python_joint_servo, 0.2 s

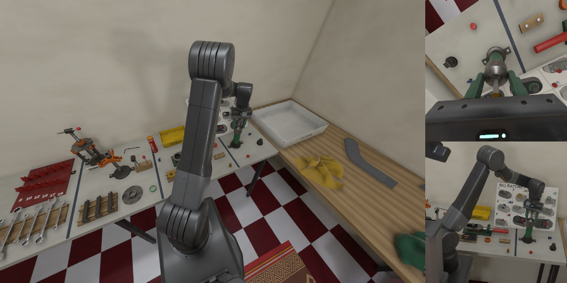R joints 40 45 70 0 64 -21, 473 -416 165, 0 0 -100, 32 95 0, 48. Torso joints 474. Camera -77 -31 719, 64 -25 -72, -36 -93 0
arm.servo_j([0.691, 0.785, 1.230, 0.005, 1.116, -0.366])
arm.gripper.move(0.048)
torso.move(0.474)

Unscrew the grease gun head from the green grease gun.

arm.servo_j([0.693, 0.786, 1.228, 0.006, 1.118, -0.858])
arm.gripper.move(0.036)
